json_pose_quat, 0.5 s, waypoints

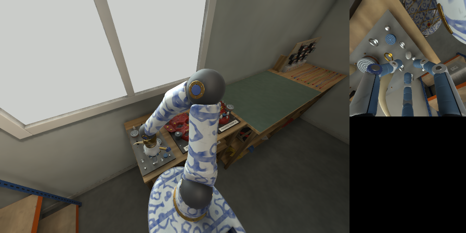R 341 65 942, 0 0 -100, -35 94 0, 29, tips 0 -23 147, 19 11 147, -20 11 147. Base. Camera 10 112 1612, 60 -34 -72, -49 -87 0
{"arm": {"position": [0.341, 0.065, 0.942], "rotation": [0.002, -0.176, 0.984, 0.001], "gripper": 0.029, "thumb": [0.000, -0.023, 0.147], "index": [0.019, 0.011, 0.147], "middle": [-0.020, 0.011, 0.147]}, "base": [0.000, 0.000, 0.000]}

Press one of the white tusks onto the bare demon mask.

{"arm": {"position": [0.340, 0.065, 0.935], "rotation": [0.002, -0.180, 0.984, 0.001], "index": [0.020, 0.011, 0.147]}}
